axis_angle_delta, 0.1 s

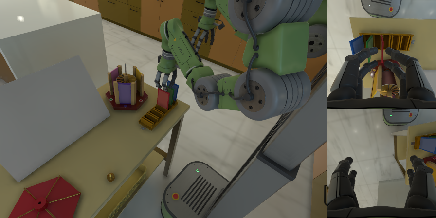R 433 -260 1064, 0 0 -100, 0 100 0, 126, tips 18 -74 147, 18 74 147, -18 74 147, -18 -74 147. L 402 55 966, 0 0 -100, -14 99 0, 16, tips 18 16 147, 18 -16 147, -18 -16 146, -18 16 147. Base. Camera -18 605 1480, 43 -58 -69, -74 -67 10

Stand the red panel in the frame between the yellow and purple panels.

right position: 0.0 0.0 0.0
left position: 0.0 0.0 -1.8; rotation: -0.60 -0.71 0.38 0.1; gripper: 1.0; thumb: 0.0 -0.5 0.0; index: 0.0 0.5 0.0; middle: 0.0 0.4 0.0; ring: 0.0 -0.5 0.0
base: 0.0 0.0 0.0
